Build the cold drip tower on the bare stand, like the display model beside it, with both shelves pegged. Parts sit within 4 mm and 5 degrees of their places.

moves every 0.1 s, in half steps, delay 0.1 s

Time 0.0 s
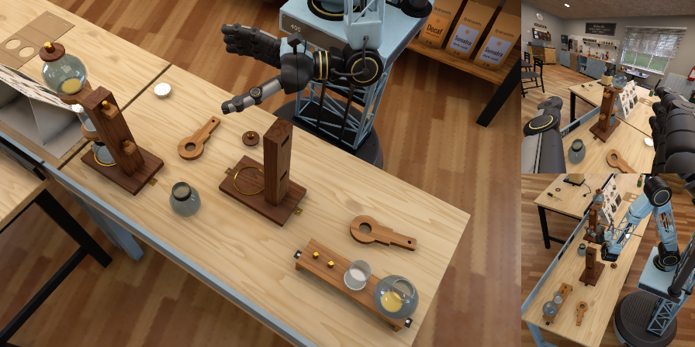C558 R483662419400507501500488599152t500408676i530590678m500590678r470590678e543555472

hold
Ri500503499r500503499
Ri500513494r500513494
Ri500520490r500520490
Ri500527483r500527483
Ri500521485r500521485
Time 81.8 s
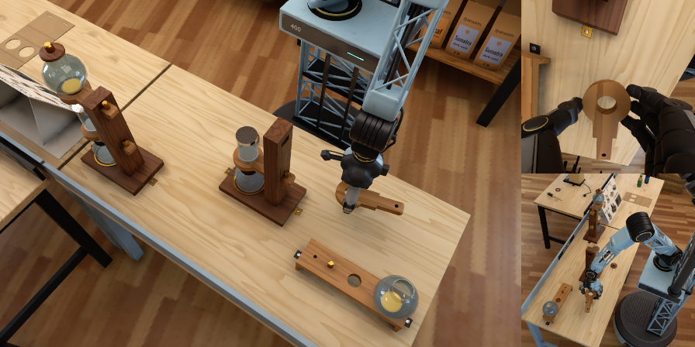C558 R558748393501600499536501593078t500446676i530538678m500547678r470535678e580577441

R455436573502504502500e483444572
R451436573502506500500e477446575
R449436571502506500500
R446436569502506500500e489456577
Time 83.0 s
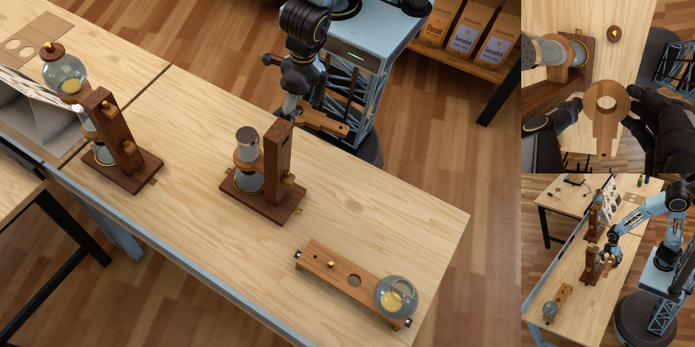C558 R520710434501600500549500587078t500446676i530538678m500547678r470535678e564549489

R403458532502508502500e495498509
R402464524502508502500e514508477
R397466516502508502500e527516447
R394466510502508502500e534524418
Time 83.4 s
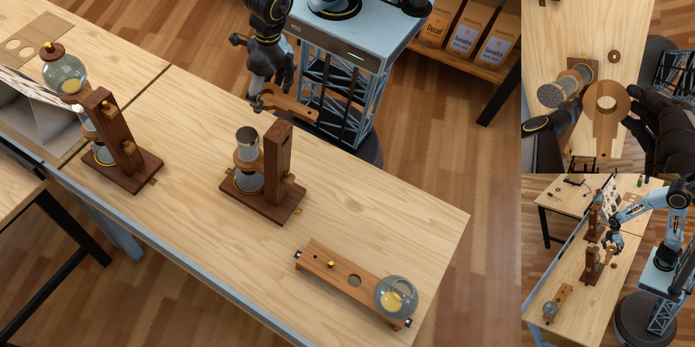C558 R501701440501600499554500584078t500446676i530538678m500547678r470535678e560548494

R396468502502506502500e530534399
R404474485e523544383
R413480468e514552376
R431488450e500550394
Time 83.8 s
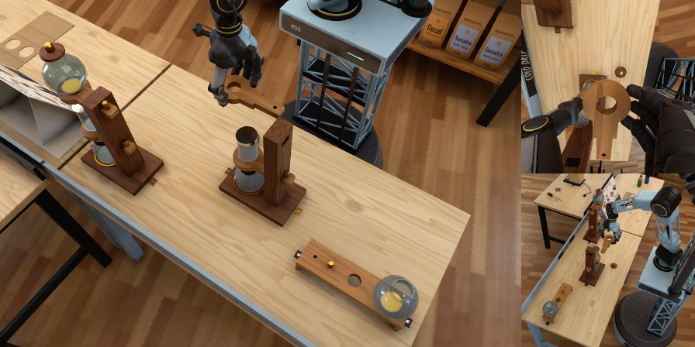C558 R480695439501600500556499583078t500446676i530538678m500547678r470535678e566555474

R450498441e489540425
R475502448e492526455
R496504460
R508504475
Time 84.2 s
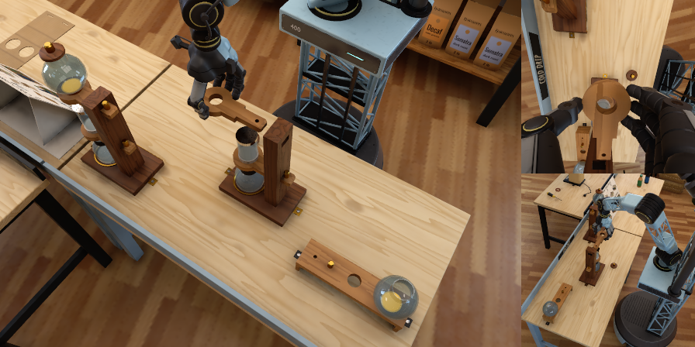C558 R471695428501600501556499583078t500446676i530538678m500547678r470535678e565564456

hold
hold
R500498502498500500500
hold
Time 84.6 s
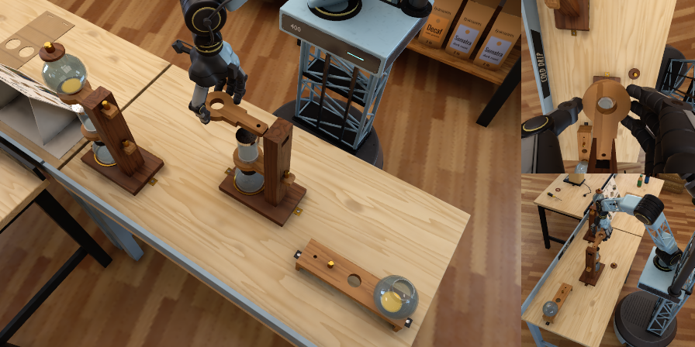C558 R472695426500600500556500583078t500446676i530538678m500547678r470535678e565565455

hold
hold
R502500498
R506498495500502498500
R508498495
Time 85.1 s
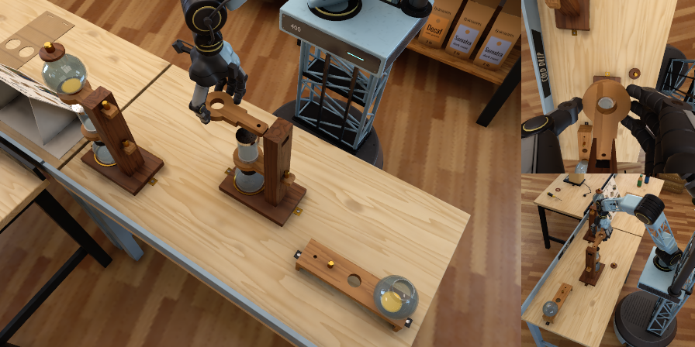C558 R472695426500600500556500583078t500446676i530538678m500547678r470535678e565564455

R508498495498500498500
R508498495
R508498495
R509498493
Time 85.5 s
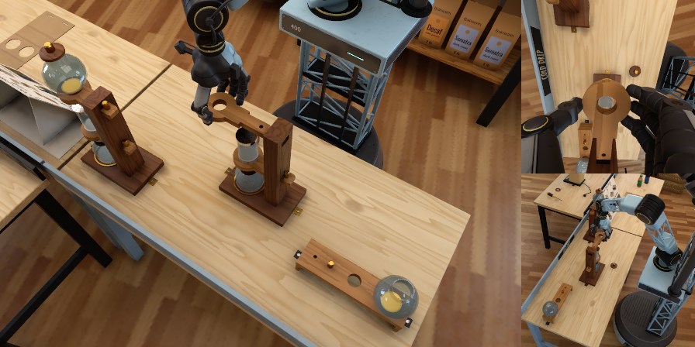C558 R473695425501600499557500582078t500446676i530538678m500547678r470535678e566564456

R509500493
R508500495
R508500495
R508498495
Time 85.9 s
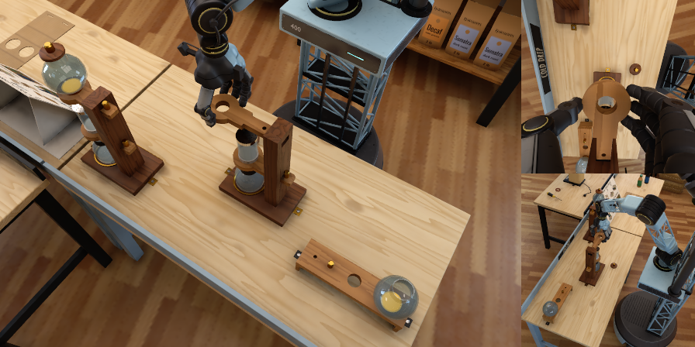C558 R475695423501600499557500582078t500446676i530538678m500547678r470535678e567564456

R508498495
hold
R502500498
hold
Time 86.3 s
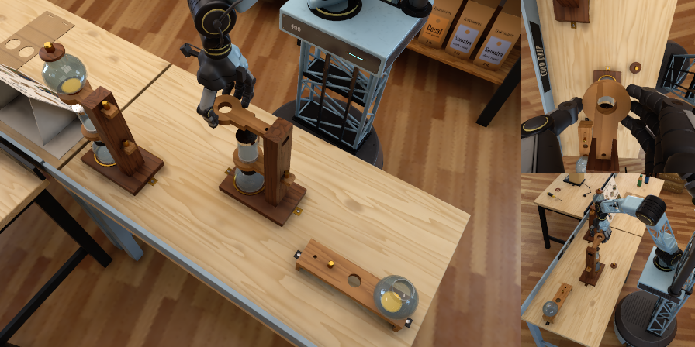C558 R477695422501600499557500582078t500446676i530538678m500547678r470535678e568564456

hold
R509498493
R519498488t500517499i500490499m500490499r500490498
R526500481t500515499i500492499m500491499r500491498
R530500479t500513499m500492499r500492498
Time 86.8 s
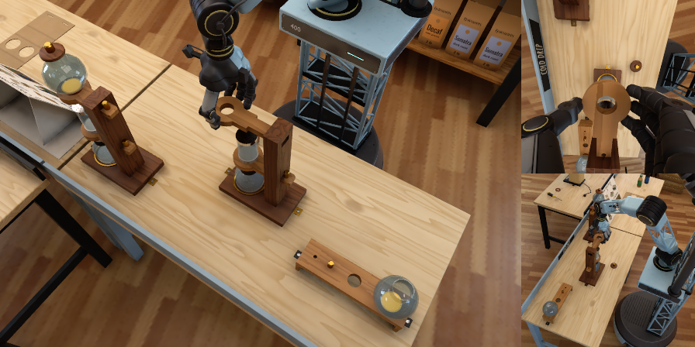C558 R479695421501600499557500582078t500446676i530538678m500547678r470535678e569564457

R530500479500502498500t500512499i500493499m500493499r500493498
R532498479t500511499i500494499m500494499
R528498479r500494498
R526498481t500510499
